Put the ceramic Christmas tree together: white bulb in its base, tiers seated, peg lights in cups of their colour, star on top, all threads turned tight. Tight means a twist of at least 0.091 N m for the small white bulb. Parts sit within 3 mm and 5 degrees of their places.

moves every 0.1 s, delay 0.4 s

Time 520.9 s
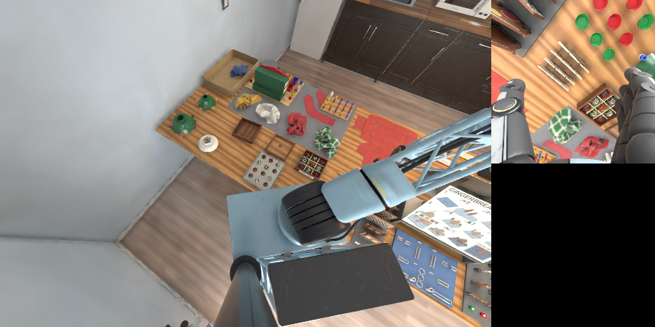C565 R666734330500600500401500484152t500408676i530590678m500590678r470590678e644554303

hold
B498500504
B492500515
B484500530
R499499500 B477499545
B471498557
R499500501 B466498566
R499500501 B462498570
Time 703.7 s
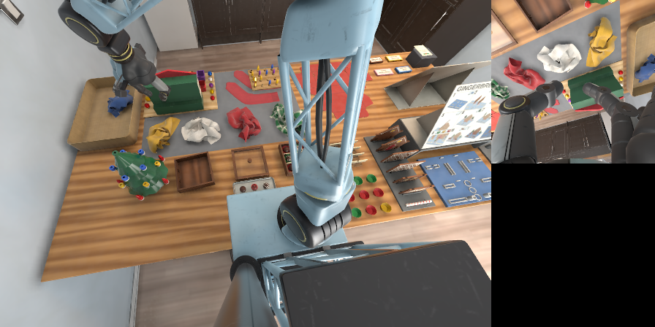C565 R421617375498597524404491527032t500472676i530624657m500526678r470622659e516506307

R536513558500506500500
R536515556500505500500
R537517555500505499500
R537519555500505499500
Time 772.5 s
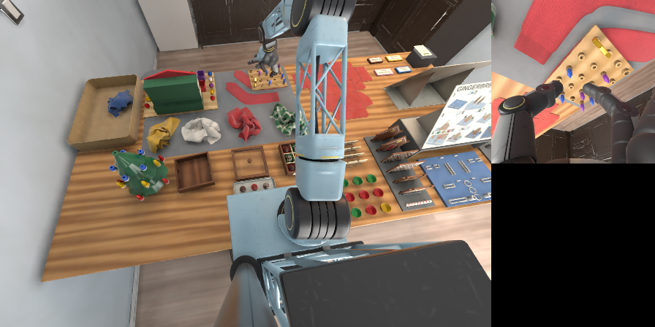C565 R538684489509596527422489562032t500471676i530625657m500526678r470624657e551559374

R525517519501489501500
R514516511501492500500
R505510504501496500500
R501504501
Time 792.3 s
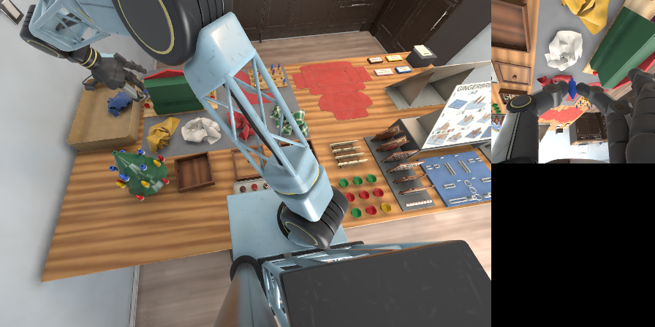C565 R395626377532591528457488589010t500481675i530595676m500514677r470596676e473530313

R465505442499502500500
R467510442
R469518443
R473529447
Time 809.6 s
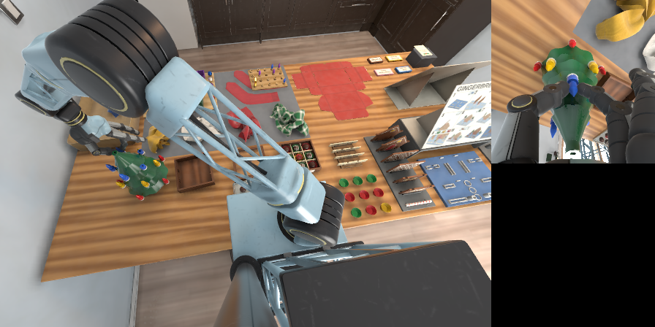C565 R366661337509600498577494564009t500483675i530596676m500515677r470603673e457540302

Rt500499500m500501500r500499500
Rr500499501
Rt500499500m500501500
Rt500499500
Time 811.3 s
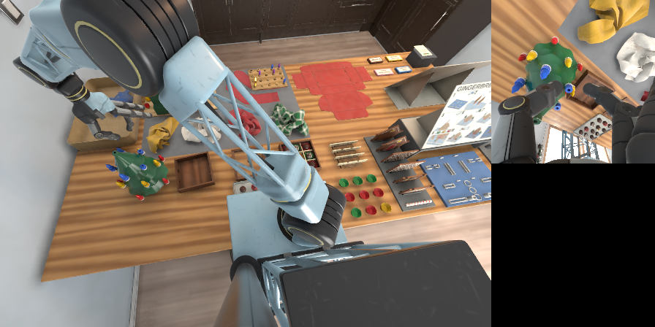C565 R382645357513599498563494578032t500471676i530623658m500527677r470623659e468532309

R546507549499486496500
R546508549499485496500i500503497
R546509549499485496500
R546510549500485496500
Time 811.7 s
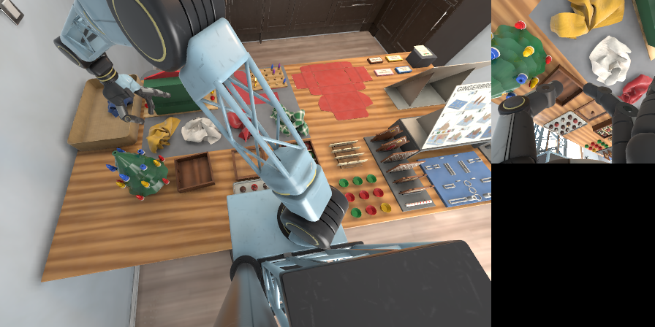C565 R401646377518598498546493588032t500471676i530623659m500527677r470625657e476531320

R546510549500485496500
R546511548501485495500
R546511548501484495500
R545512548501484495500
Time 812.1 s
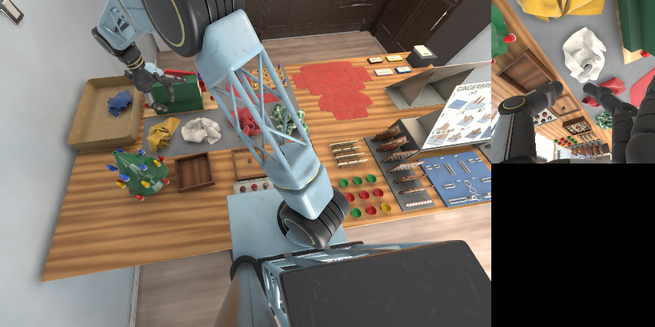C565 R417649394523597500529493595032t500471676i530622659m500527677r470625657e482533328

R546512548501484496500
R546513548501484496500
R546513547502484496500
R546513548502484496500e518508520
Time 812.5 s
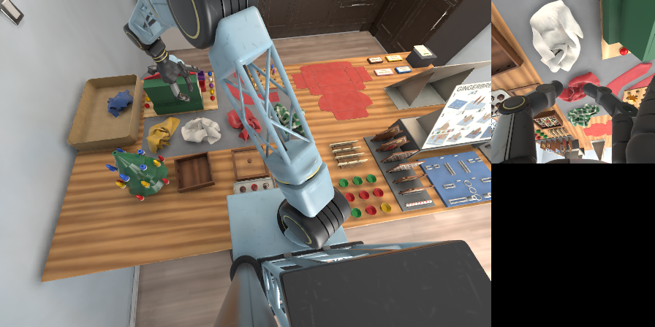C565 R438654417529596506504492600032t500471676i530622659m500527677r470625657e488535337

R546513547503484496500e519508520
R546514548503484496500
R546514547503484496500
R546514547503484496500
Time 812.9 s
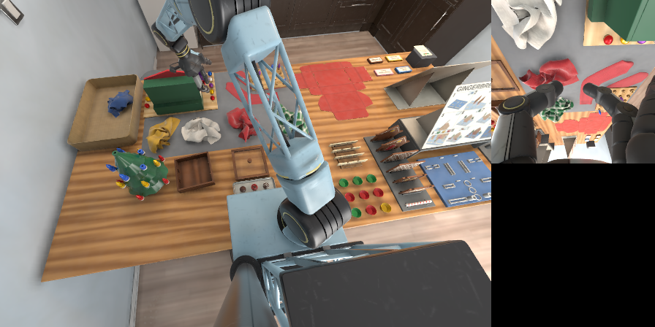C565 R457660436532594514481492598032t500471676i530622659m500527677r470625657e494539345

R546514547503484496500
R546515547504484497500
R546515547504484497500
R547516547504485497500
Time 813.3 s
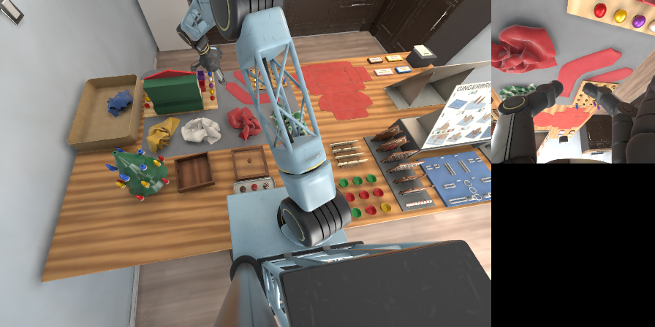C565 R475665456533591524459491591032t500471676i530622659m500527677r470625657e502543353

R546515547504485497500
R546516547504485498500
R546516547505485498500
R546517547505485498500e534522522
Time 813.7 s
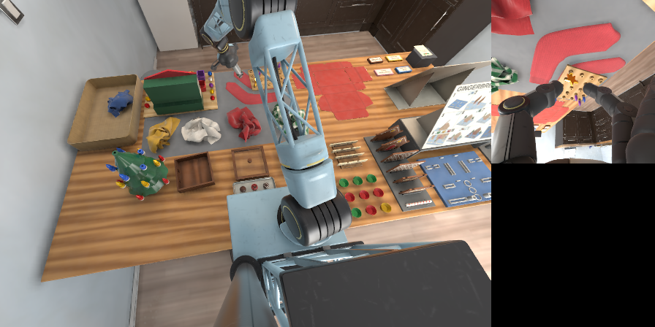C565 R491671473531589533441491581032t500471676i530622659m500527677r470625657e511549362

R545517548505485498500
R546518548504486499500
R546519547504486499500
R545520547505487499500
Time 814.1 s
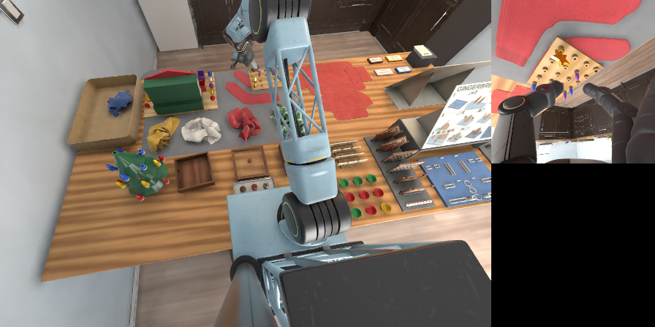C565 R510677492526586543426490566032t500471676i530622659m500527677r470625657e522557370

R543520546505487499500
R539521542504488500500
R534520536504490500500
R524518526504492500500
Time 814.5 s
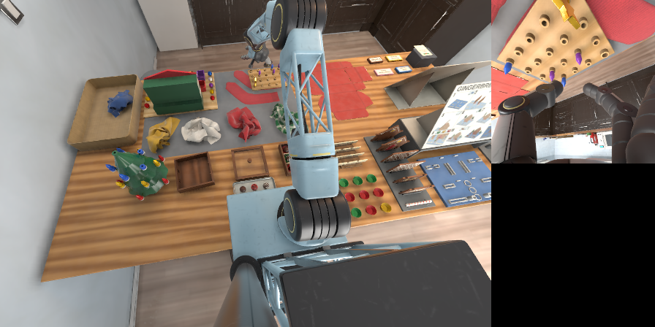C565 R528685512519584551414490550032t500471676i530622659m500527677r470625657e539571380

R513515516503494500500
R505509507502496501500
hold
hold
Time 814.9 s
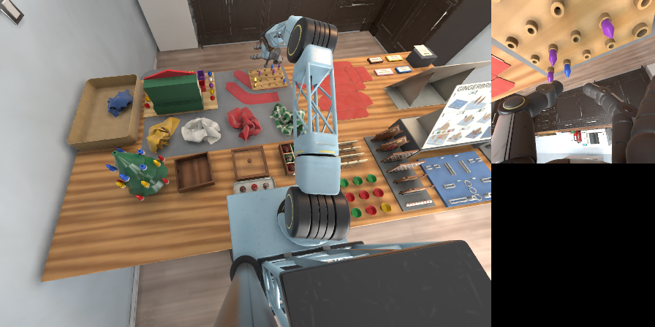C565 R543693528512581557407489536032t500471676i530622659m500527677r470625657e552588386

hold
hold
hold
hold
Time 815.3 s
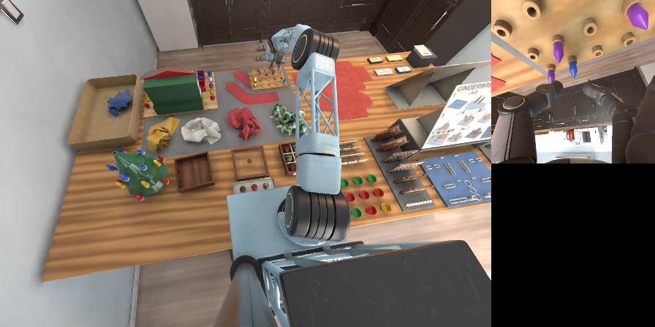C565 R545696531509580559406488531032t500471676i530622659m500527677r470625657e555591386

R499500500
hold
R499500500
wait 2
R499511501t500503501i500502498m500498501
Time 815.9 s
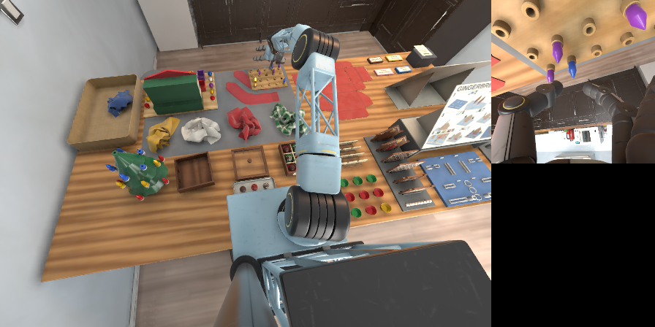C565 R545696531509580559406488531032t500471676i530622659m500527677r470625657e555591386

R499521501t500506501m500495501
R499526501t500509500m500491500
R500519501t500511500i500503497m500489500
R500510500t500506500m500495500
R500505500t500505500m500495500
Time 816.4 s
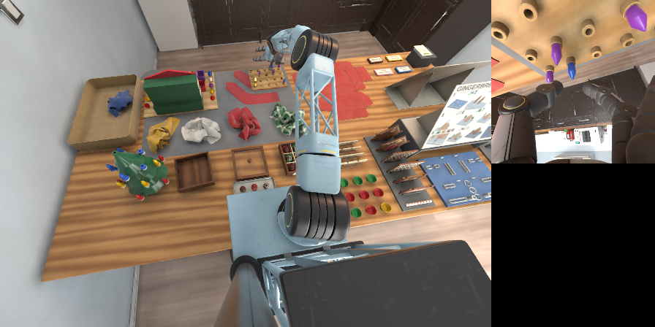C565 R545700531509580559406488531029t500473676i530622660m500525678r470625657e554594387

Rt500502499m500497499
Rt500505498i500501499m500491497r500496504
Rt500508496i500497503m500486494r500493506
Rt500509496i500493505m500485494r500493506
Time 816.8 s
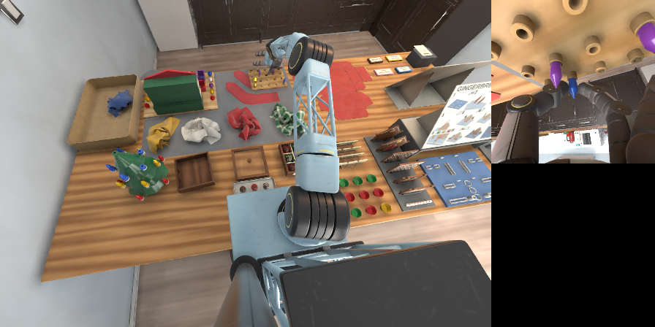C565 R545706531509580559406488531013t500481676i530621660m500517678r470625657e553598388

Rt500509496i500492506r500492506
Rt500509497i500492506r500492506
Ri500492505r500492506
R500493500i500492505r500492505
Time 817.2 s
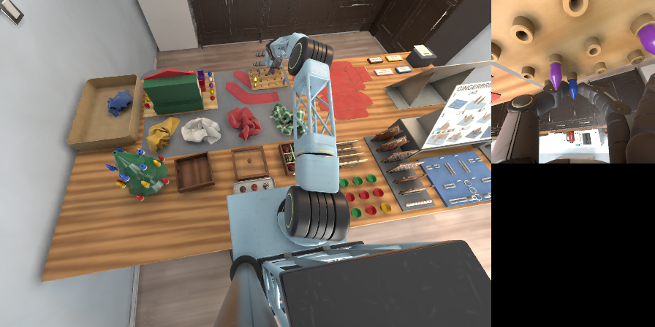C565 R545706531509580559406488531010t500483675i530617663m500516678r470619662e553598388

R499480500i500495503r500492505
R495467495500504500500i500494503r500492505
R488460487500510500500i500494503r500492505
R477461475500516500500e464451487
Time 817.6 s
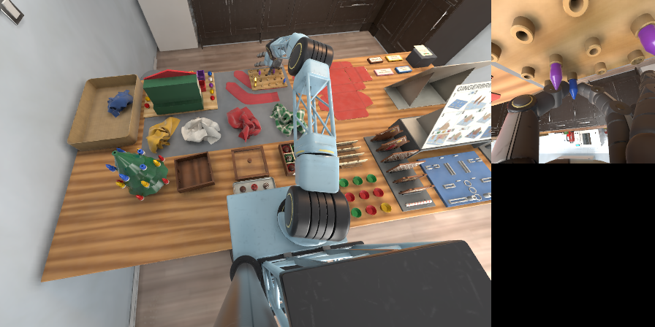C565 R545704531509580559406488531009t500483675i530606671m500516678r470609669e553598388

R469463465499520500500i500495503r500496502e450449483
R463468457499522499500i500495502e441452478
R459473453499523499500
R458478451499523499500r500498500
